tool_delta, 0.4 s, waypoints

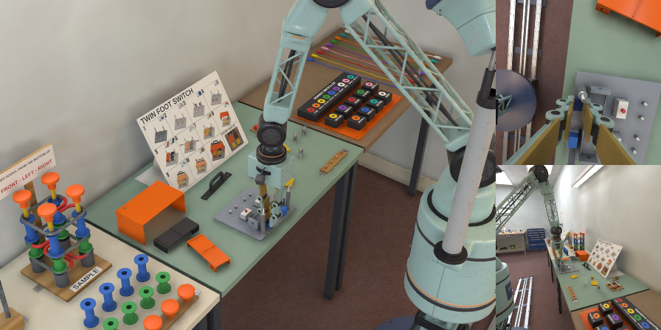R 82 1389 1619, 1 100 1, -82 0 58, 17. Base. Camera 1443, 1 59 81, 100 -1 0

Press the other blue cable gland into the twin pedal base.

R499499497501501501515 B500500500
